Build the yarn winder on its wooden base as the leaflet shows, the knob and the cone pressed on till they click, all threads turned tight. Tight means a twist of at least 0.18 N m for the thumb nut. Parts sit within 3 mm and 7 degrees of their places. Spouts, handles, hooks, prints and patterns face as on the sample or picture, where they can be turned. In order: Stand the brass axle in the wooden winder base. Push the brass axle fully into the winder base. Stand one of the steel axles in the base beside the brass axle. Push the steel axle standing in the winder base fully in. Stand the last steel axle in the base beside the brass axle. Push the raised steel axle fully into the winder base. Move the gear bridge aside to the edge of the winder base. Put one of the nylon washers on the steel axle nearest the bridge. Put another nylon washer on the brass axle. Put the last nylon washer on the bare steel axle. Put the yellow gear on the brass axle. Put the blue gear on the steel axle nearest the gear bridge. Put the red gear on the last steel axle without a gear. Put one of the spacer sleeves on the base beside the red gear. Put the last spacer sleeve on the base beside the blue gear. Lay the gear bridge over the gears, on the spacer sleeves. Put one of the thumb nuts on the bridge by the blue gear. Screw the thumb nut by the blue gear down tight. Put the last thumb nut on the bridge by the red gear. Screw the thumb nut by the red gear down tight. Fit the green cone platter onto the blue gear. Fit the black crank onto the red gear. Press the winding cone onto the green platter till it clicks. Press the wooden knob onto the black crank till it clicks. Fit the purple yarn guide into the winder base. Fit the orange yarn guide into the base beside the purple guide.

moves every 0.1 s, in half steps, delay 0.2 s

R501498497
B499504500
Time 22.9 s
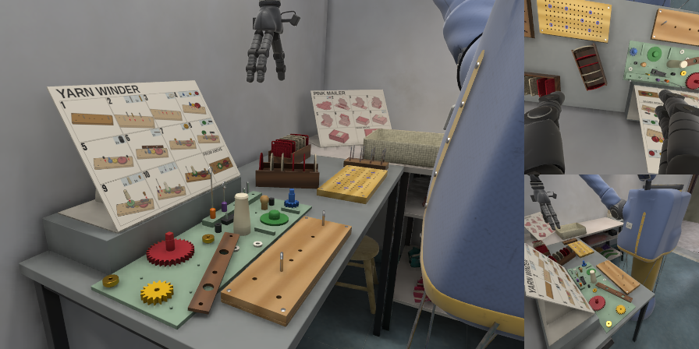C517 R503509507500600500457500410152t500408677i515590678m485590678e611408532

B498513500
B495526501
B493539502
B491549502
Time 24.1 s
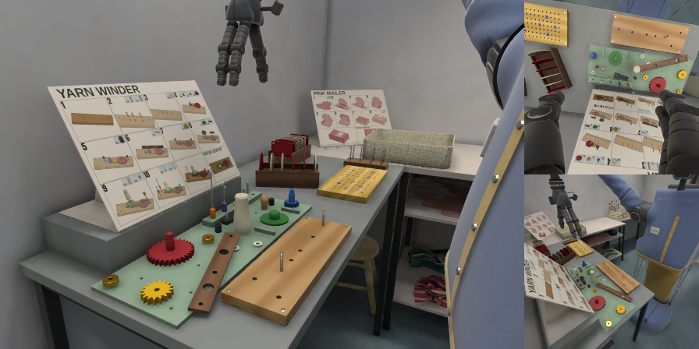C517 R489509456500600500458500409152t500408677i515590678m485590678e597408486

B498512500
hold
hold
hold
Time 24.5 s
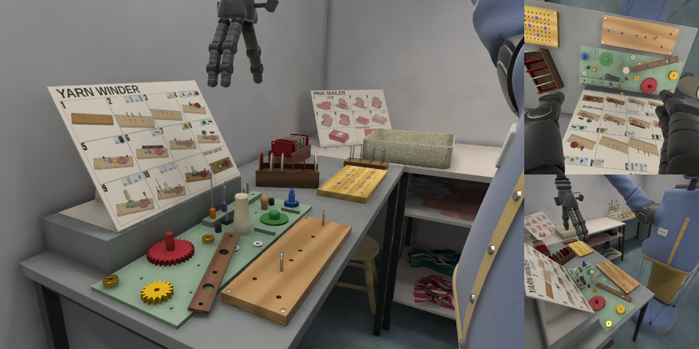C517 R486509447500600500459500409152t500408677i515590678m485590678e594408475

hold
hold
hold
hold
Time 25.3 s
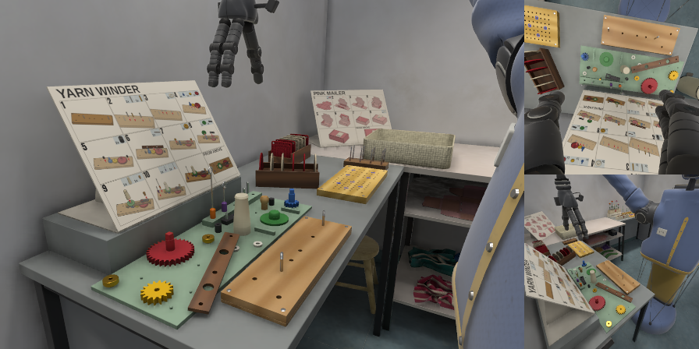C517 R487509448500600500459500409152t500408677i515590678m485590678e594408475

R503496501 B500502500
R503498503 B499503500
R503498503 B499504500
R504496505 B499505500
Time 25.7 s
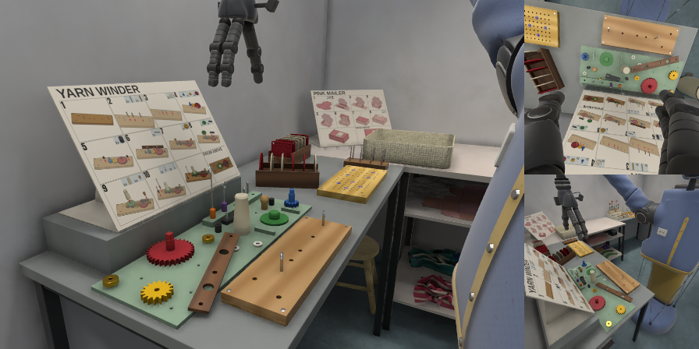C517 R487509448500600500459500409152t500408677i515590678m485590678e594408474

R503496507 B499505500
R503498507 B499505501
R505498509 B499506501
R504498511 B499507500
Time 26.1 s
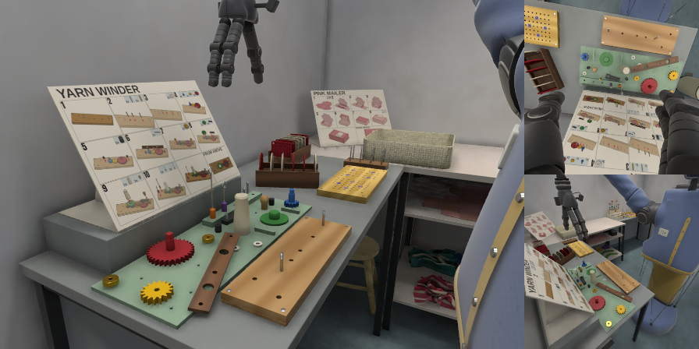C517 R487509447500600500459500409152t500408677i515590678m485590678e595408473

R504496511 B499507500
R505496513 B499508500
R506496515 B498509500
R506498515 B498509500
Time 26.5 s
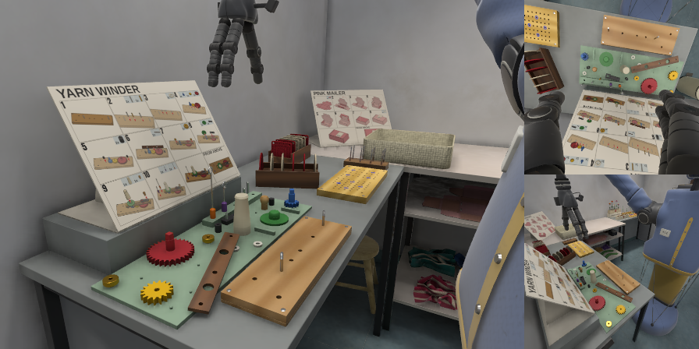C517 R487509447500600500459500409152t500408677i515590678m485590678e595409471

R508498516 B498509501
R507498517 B498510501
R507498519 B498511500
R507496519 B498511500
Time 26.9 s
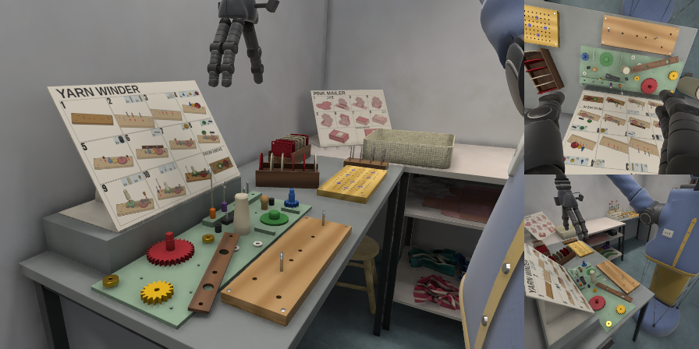C517 R487509448500600500459500409152t500408677i515590678m485590678e596409468

R508496521 B498512501
R509496522 B498512501
R506496521 B498513500
R507498523e507514512 B498513500
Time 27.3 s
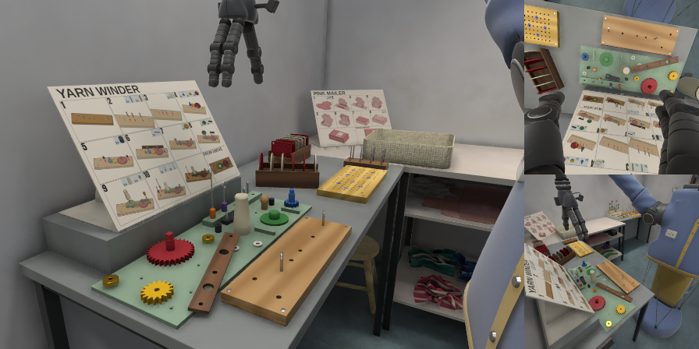C517 R487509448500600500459500409152t500408677i515590678m485590678e597410464

R509498524 B497514500
R510498526 B497514501
R509496524 B497514501
R508496525 B497515500
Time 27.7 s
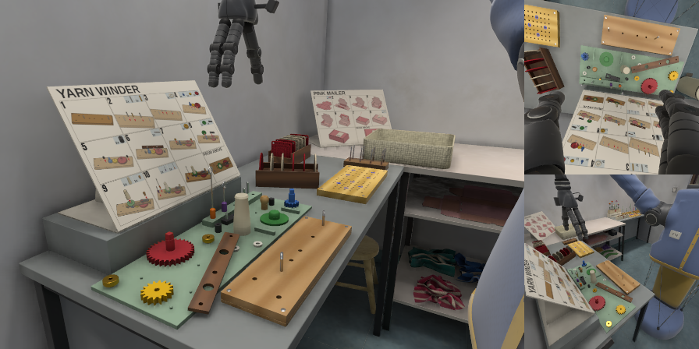C517 R487509448500600500459500409152t500408677i515590678m485590678e597412460

R509498529 B497515500
R511498528 B498516501
R511496528 B497516501
R509496529502502499500 B497516500
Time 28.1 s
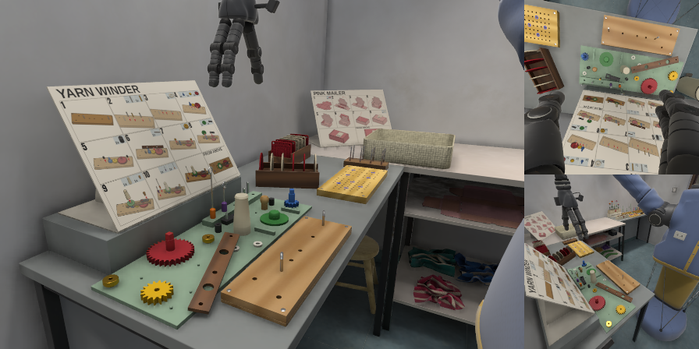C517 R487509448500600500459500409152t500408677i515590678m485590678e598413454

R512496530 B497516500
R512498530 B497517501
R510498531 B497517501
R510496531e508516514 B497517501
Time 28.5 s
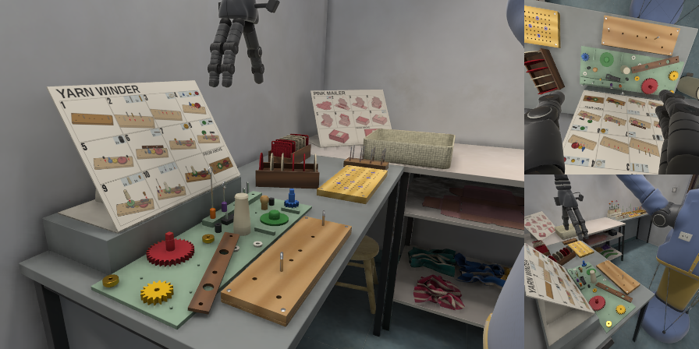C517 R487509448501600500458500409152t500408677i515590678m485590678e598414448

R510496532e508516514 B497517500
R510498532e508512510 B497518500
R510496532 B497518501
R510496532 B497518501
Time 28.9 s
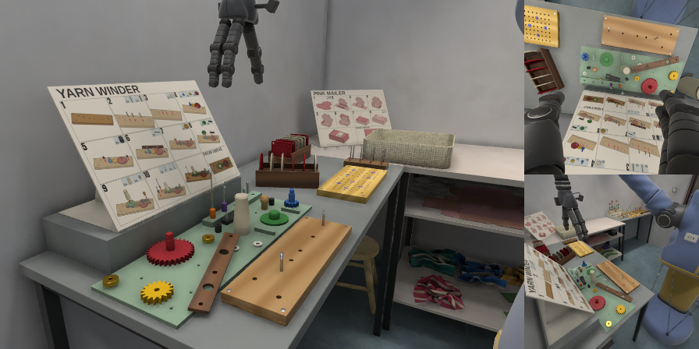C517 R487509448500600500459500409152t500408677i515590678m485590678e598416443

R510496532 B496517501
R511498534 B496518500
R513498534500502500500 B497518501
R512498532 B497518501
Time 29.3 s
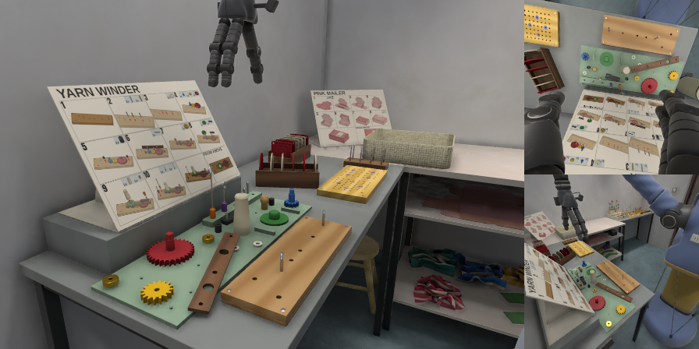C517 R487509448501600500459500409152t500408677i515590678m485590678e597417436

R510498531 B497518501
R512498532 B497518500
R510496532 B497517500
R510496532 B497517501
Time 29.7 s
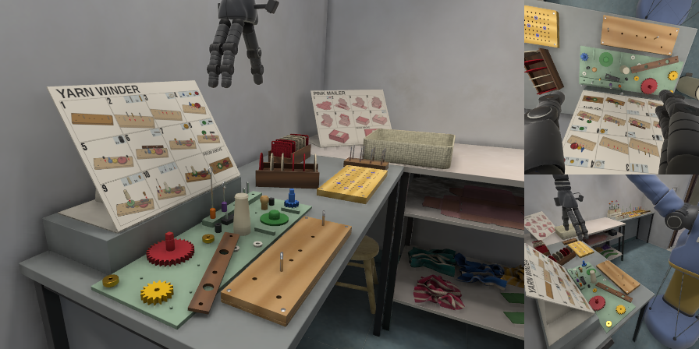C517 R487509448501600500458500409152t500408677i515590678m485590678e596418429

R510496532 B497518501
R510496531 B496518500
R510496531 B496517500
R512496532 B497517501
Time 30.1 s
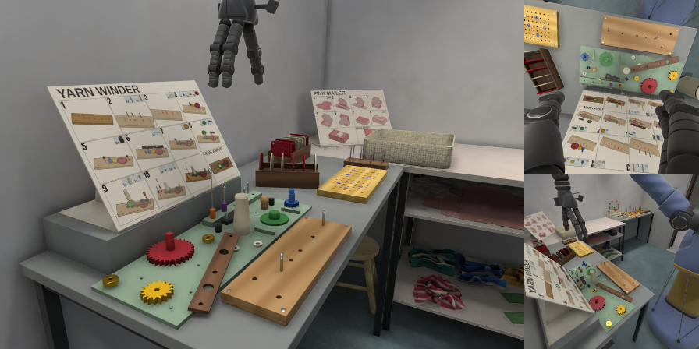C517 R487509448501600499458500409152t500408677i515590678m485590678e594418423

R512496530 B497516501
R510496531 B497516501
R509496529 B497516501
R511498528 B497516500
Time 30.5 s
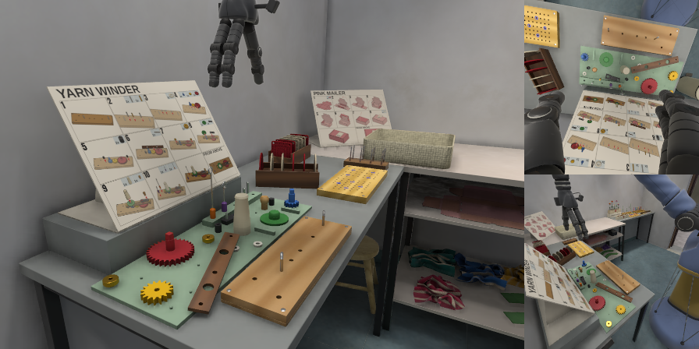C517 R487509448501600500459500409152t500408677i515590678m485590678e593419416

R510496526 B497516500
R511496528 B498516501
R509496529 B498515501
R508498527 B497514500
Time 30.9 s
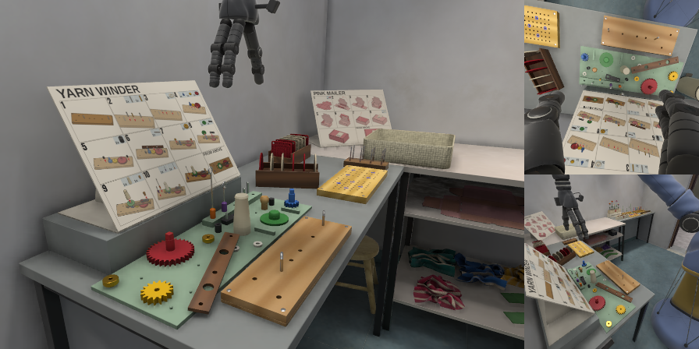C517 R487509448500600500459500409152t500408677i515590678m485590678e591419409

R510498526 B497514500
R511496524 B497514501
R509496522 B498513501
R507496523 B498513500
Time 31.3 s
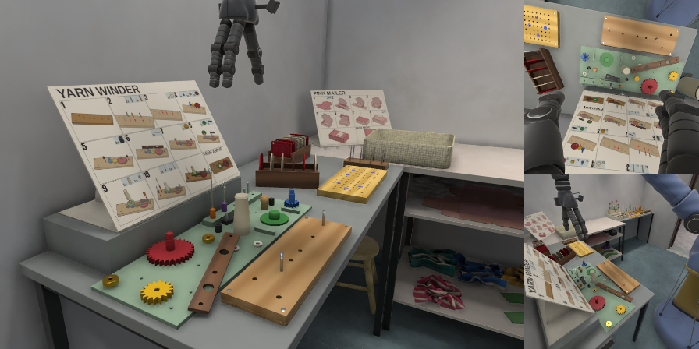C517 R487509448500600500459500409152t500408677i515590678m485590678e589419403

R507498523 B498513500
R508496521 B497512500
R509496518 B498511501
R509496518501502502500 B498511501
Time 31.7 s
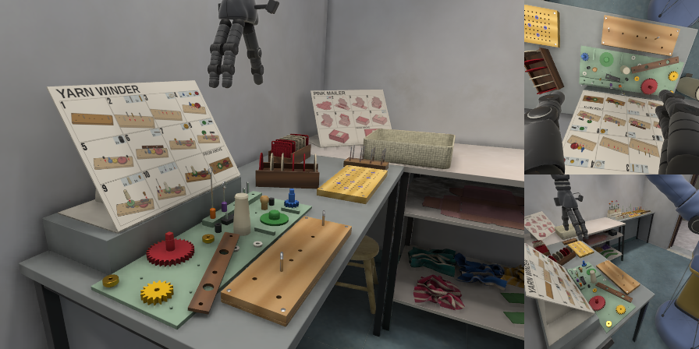C517 R487509448501600500459500409152t500408677i515590678m485590678e586420398

R505498519 B498511500
R507496517 B498510500
R508494514502500499500 B498509500
R506496515 B498509500
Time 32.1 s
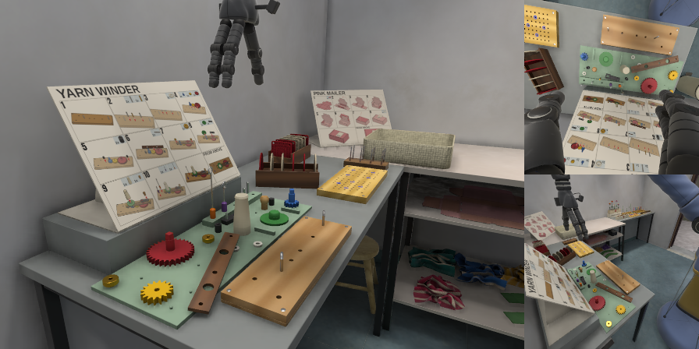C517 R487509448500600500458500409152t500408677i515590678m485590678e585420394

R506496515 B499508500
R504496511 B499507501
R504498511 B499507501
R505498509 B499507500
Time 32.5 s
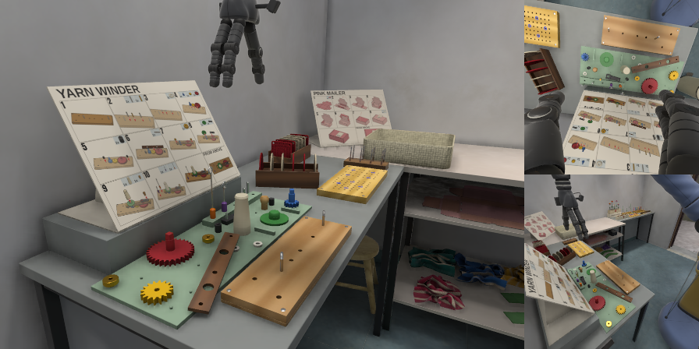C517 R487509448500600500458500409152t500408677i515590678m485590678e583420390

R505496507 B499506500
R504496505 B499505500
R505498507 B499504500
R504498505 B499503500
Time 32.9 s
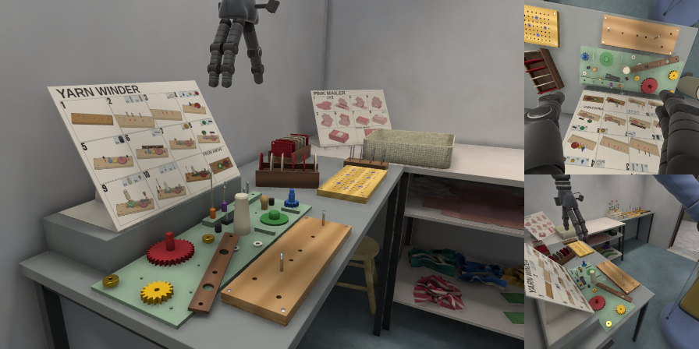C517 R487509448500600500458500409152t500408677i515590678m485590678e581420387

R503496503 B499503500
R503496501 B500503500
hold
R501496497
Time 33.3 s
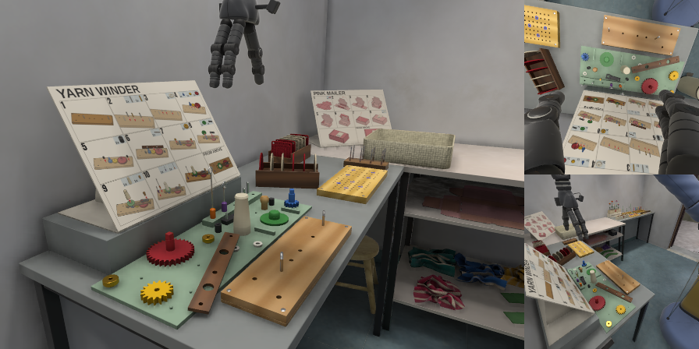C517 R487509448500600500458500409152t500408677i515590678m485590678e580420386

R502496499
hold
hold
hold
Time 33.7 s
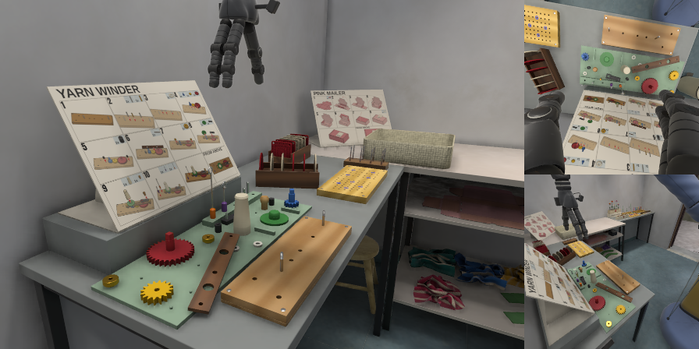C517 R487509448500600500458500409152t500408677i515590678m485590678e580420386

R501512502t500504500i500496500m500496500e492504501
R500530506499502503500t500512500i500488500m500488500e489500500
R499540509499504503500e490502502
R502540510499506503500t500510499i500490499m500490499e493504503
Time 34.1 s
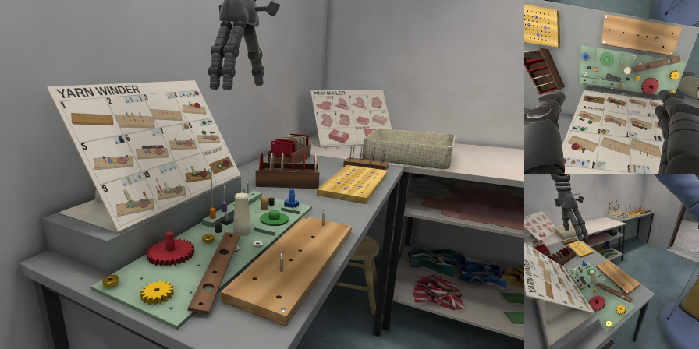C517 R487511449500600500458500409152t500411677i515587679m485587679e580420385

R501540508499506503500t500507499i500490499m500490499e493506505
R501538508498504505500t500506500i500489500m500489500e496508506
R499538509498504505500t500506500i500488500m500488500e499518513
R500540511498506505500t500507500i500487500m500487500
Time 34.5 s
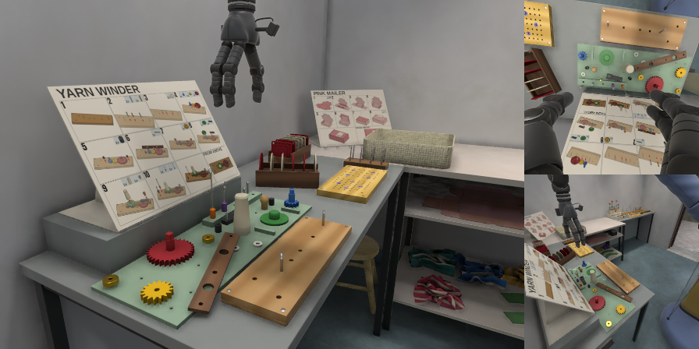C517 R487521451499600498455498411125t500424676i515572678m485572678e579420385

R500542511498506505500t500508500i500488500m500488500
R502542510498506505500t500508500i500488500m500488500
R502542510500508504500t500508500i500488500m500488500
R499540509500508504500t500509500i500488500m500488500
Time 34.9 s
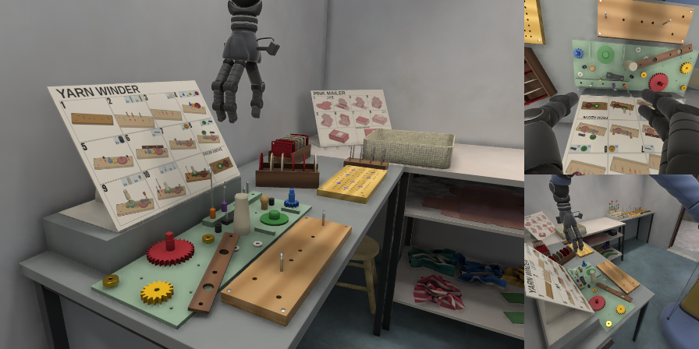C517 R486530454495600496451494413101t500433677i515557678m485557678e580424388

R499538509498506507500t500509500i500488500m500488500
R499538509498506507500t500510500i500488500m500488500
R502542510498508505500t500509500i500488500m500488500
R500542511498508505500t500511500i500488500m500488500
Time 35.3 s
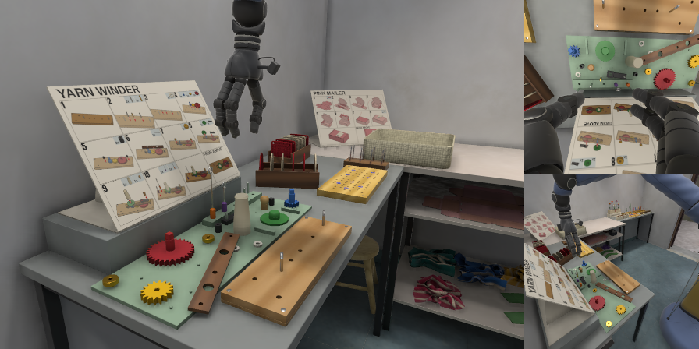C517 R486539457491600495447491415076t500444677i515543678m485543678e582430392

R500540511498508505500t500512500i500488500m500488500
R499538509498508507500t500512500i500488500m500488500
R501540508498506507500t500512500i500489500m500489500
R501542508498506505500t500512500i500495500m500495500
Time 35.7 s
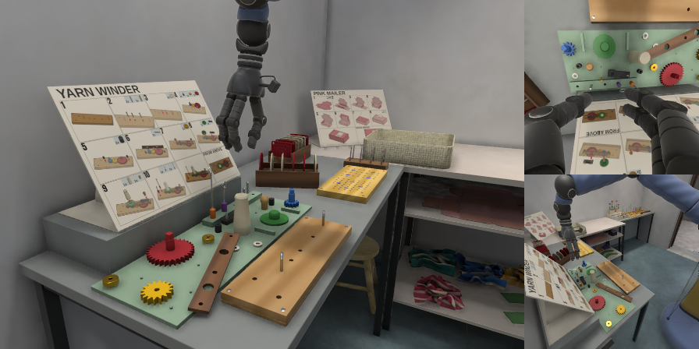C517 R486549460488599494443488419048t500457677i515528678m485528678e584438397

R499540509500506504500t500512500i500496500m500496500
R499540509500506504500t500512500
R501540508500506504500t500501499i500497499m500497499
R503542507500506504500t500504498i500495498m500495498
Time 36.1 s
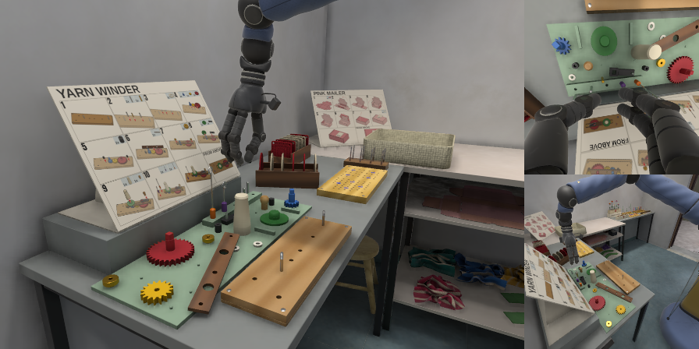C517 R485559463484598493439485422025t500472677i515520678m485520678e587445400

R500540506500506506500t500501500i500499500m500499500
R500542504498506505500t500506499i500498499m500498499
R501542502500506504500t500509498i500496499m500496499
R501540502500504504500t500511497i500493498m500493498
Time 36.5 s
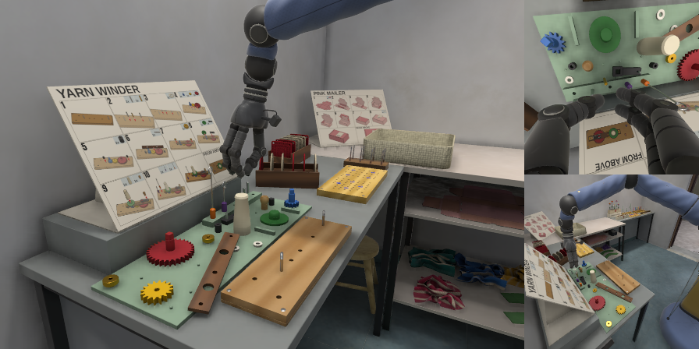C517 R486568465481598493437482425018t500477676i515517677m485517677e588451403

R502538499t500499501i500503501m500503501
R502530499501502502500i500505502m500505502
R501514497t500495503
hold
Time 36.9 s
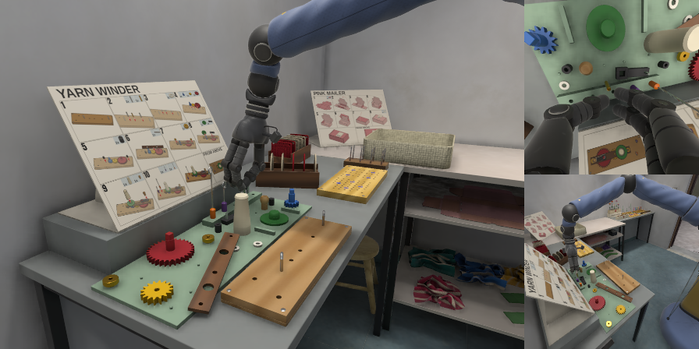C517 R485578466479597493435480427009t500483675i515515677m485515677e589457405

hold
R501496497t500501500i500499500m500499500
Rt500504498i500497499m500497499
Rt500501500i500499500m500499500
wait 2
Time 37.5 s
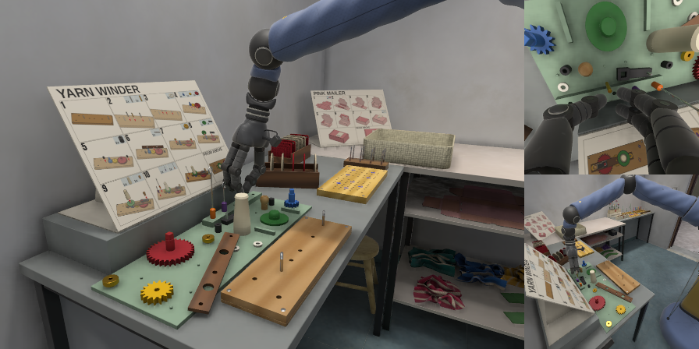C517 R485579466478597493435480427012t500482676i515517678m485517678e590459406

hold
hold
R502494495
R502492493
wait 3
R502510499
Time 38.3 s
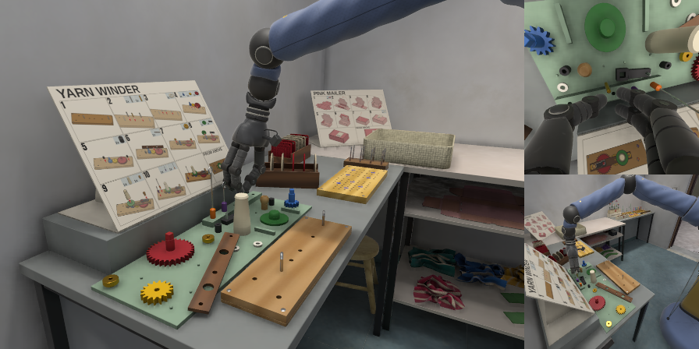C517 R485579465478597493435480427013t500481677i515517678m485517678e590458405

R504522499
R504524499
R503518497
R501506497
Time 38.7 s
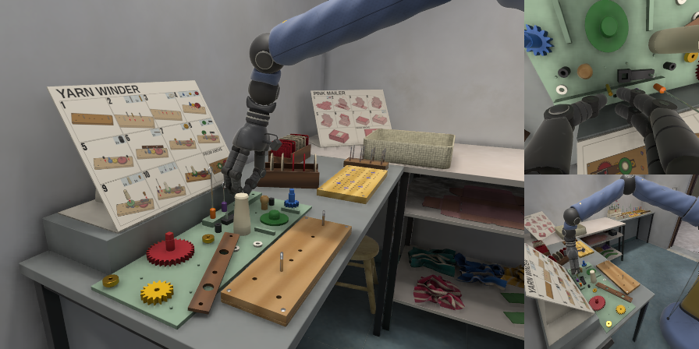C517 R486582465478597493435480427013t500481677i515517678m485517678e590460406

hold
hold
Rt500505500i500496500m500496500
Ri500495500m500495500
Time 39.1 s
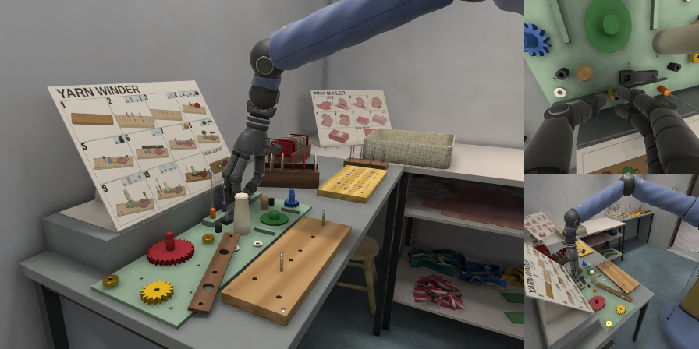C517 R486584465478597493435480427013t500481677i515517678m485517678e590461406

Rt500506500i500495500m500495500
Rt500506500i500495500m500495500
Rt500506500i500495500m500495500
Rt500501500i500499500m500495500
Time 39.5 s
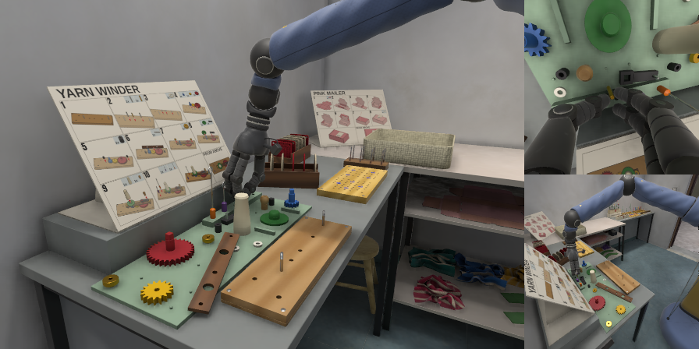C517 R486584466478597493435480427003t500487677i515512678m485512678e590461406

Rt500504498i500496498m500498499
Rt500508496i500493497m500496498
Rt500512494i500490495m500494496
Ri500490496m500495497
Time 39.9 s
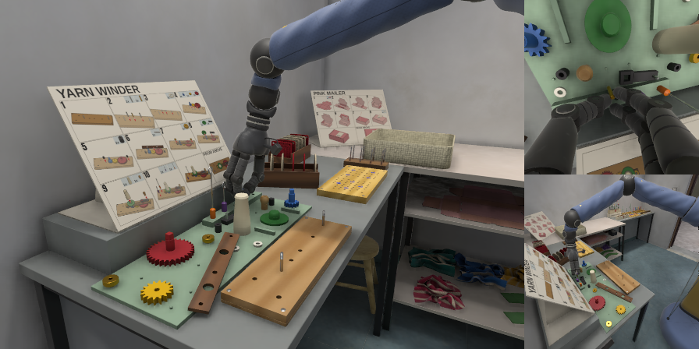C517 R486584465478597493435480427000t500489677i515511678m485507678e590461406

Ri500489495m500496498
hold
hold
R501486497
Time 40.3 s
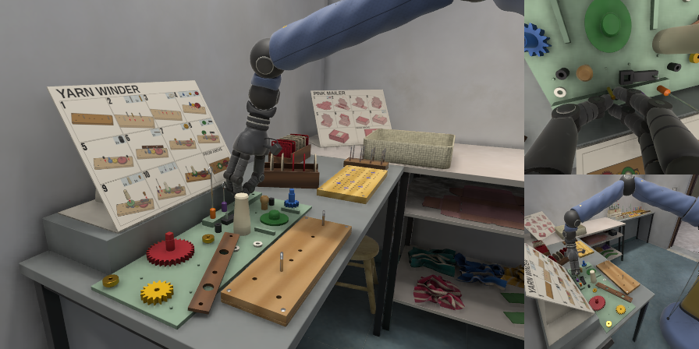C517 R486584465478597493435480427000t500491676i515511678m485504675e590461406

R503474497
R502462495
R505452490
R514442471
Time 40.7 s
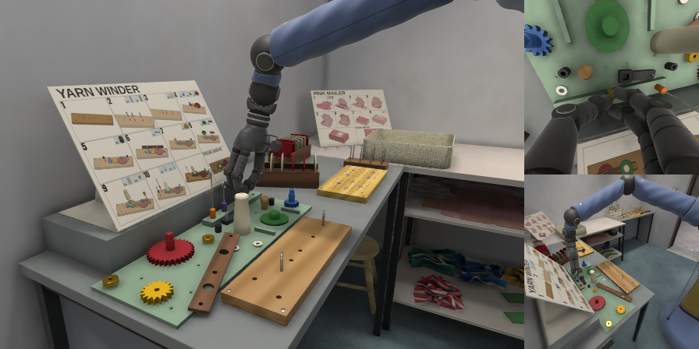C517 R486581465478597493435480427000t500491676i515511678m485504675e590460406

R524436452e546494493
R531448436498500501500e563516497
R535468431e566532500
R537484430
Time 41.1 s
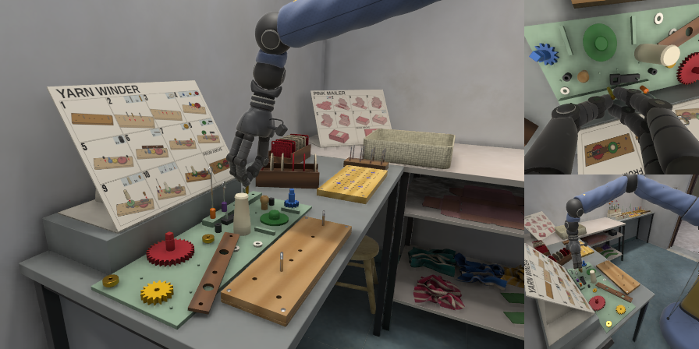C517 R489570459478597494435480427000t500491676i515511678m485504675e598457404

R533492431
R532496434
R531498436
R529500443
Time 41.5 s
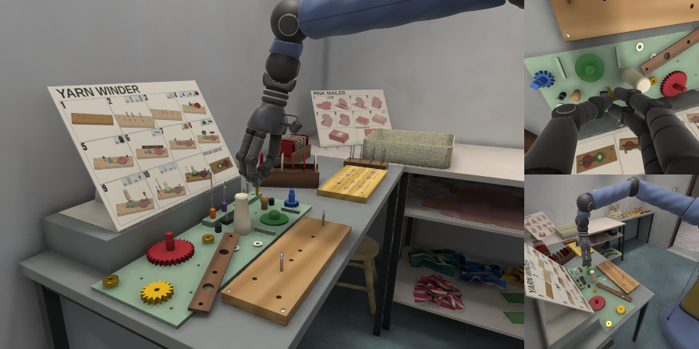C517 R497567445477597493435480427000t500491676i515511678m485504675e613464403

R527502449
R525502449e528512494
R525502447499498498500e522472485
R529500442e527448476
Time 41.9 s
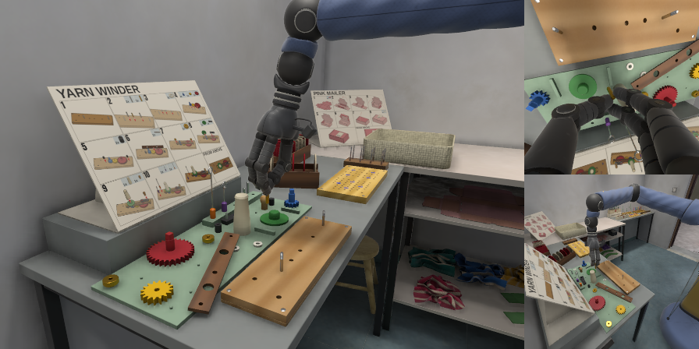C517 R503567434477597493434480427000t500491676i515511678m485504675e624474403

R535502435e529436469
R538504432e532436466
R542512421e537456468
R543524419
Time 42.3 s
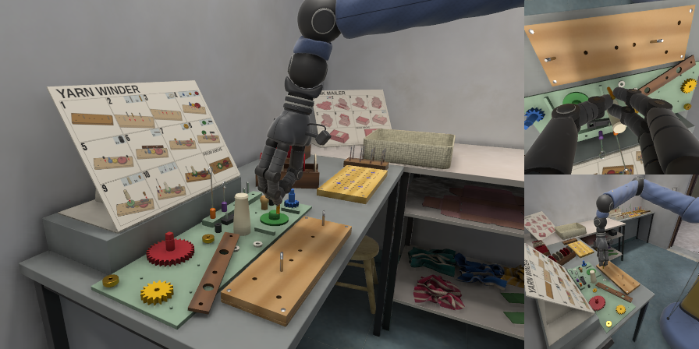C517 R509569422478597493435481427000t500491676i515511678m485504675e630464398

R534536433
R523542455t500509496i500488495
R510538477
R505526490
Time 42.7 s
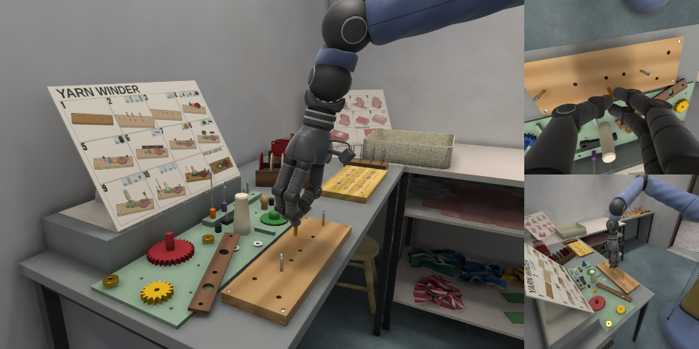C517 R517575407478597494435480427000t500491676i515511678m485504675e637457392

R502510495
hold
hold
hold
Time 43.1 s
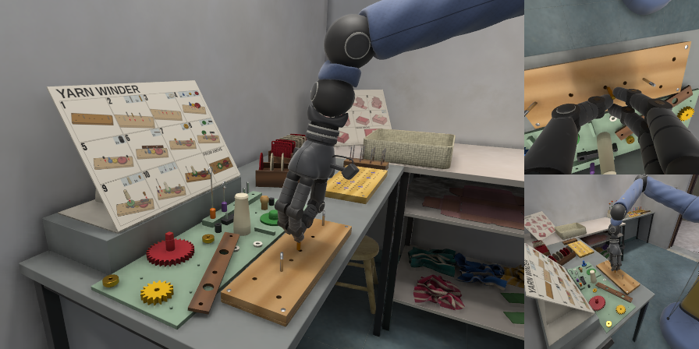C517 R518580405478597493435480427000t500491676i515511678m485504675e638459393

R500496500497500499500
R501496502495500498500
R503498503492498497500
R504498505
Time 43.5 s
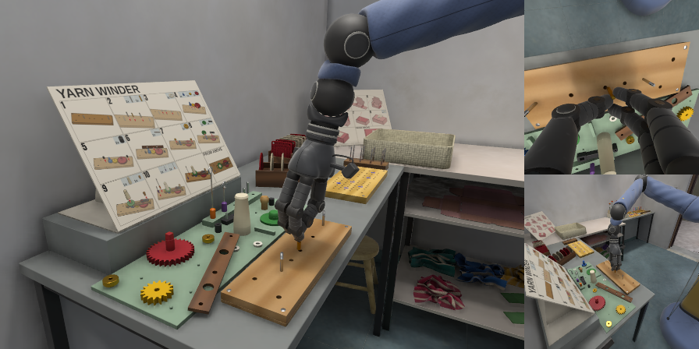C517 R518580405479597492435479427000t500491676i515511678m485504675e638459393

R503498503497500499500
hold
hold
hold
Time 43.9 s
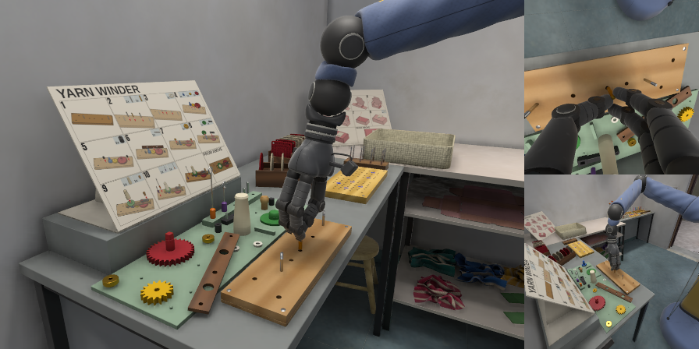C517 R518580407480597488435478428000t500491676i515511678m485504675e637460394

R500498500
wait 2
R501500497
hold
R501500497
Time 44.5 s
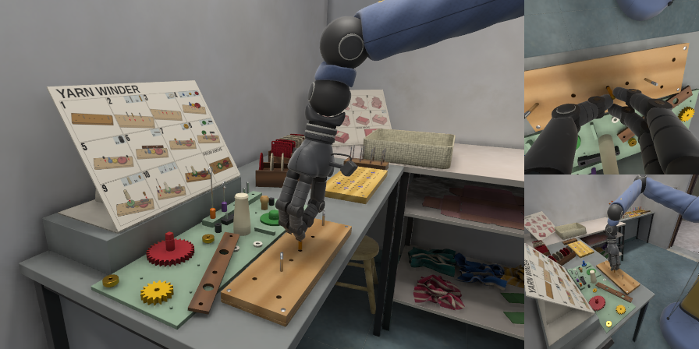C517 R518581407480597488435478428000t500491676i515511678m485504675e637460394

R499500498
R499502498
Rt500508497i500487495
R501500497
